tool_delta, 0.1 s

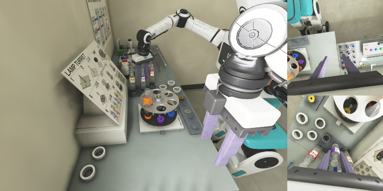R -27 421 790, -8 99 12, -82 0 -57, 37. L 154 301 198, 0 100 0, 8 0 -100, 60. Base. Camera 547, -3 58 81, 100 5 0

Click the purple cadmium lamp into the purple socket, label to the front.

R500500498500500500464 L500500500 B500500500
